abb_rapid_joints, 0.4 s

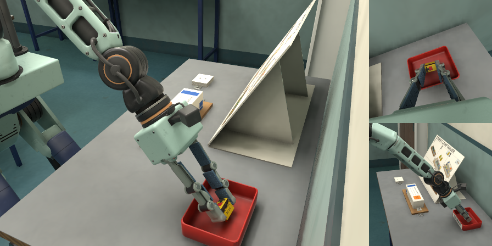R joints 18 46 17 92 -42 8 29, 744 -56 837, 62 1 -79, 2 -100 0, 31. Torso joints 277. Camera 906 -416 1258, -45 71 -54, 86 52 -3
MoveAbsJ [18.4,45.7,17.3,91.8,-41.9,7.8,28.6], vmax, fine, tool0;
g_MoveTo 30.7;
Set_torso [277.3];

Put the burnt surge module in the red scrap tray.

MoveAbsJ [17.3,45.9,15.8,91.9,-42.0,6.9,29.3], vmax, fine, tool0;
g_MoveTo 45.4;
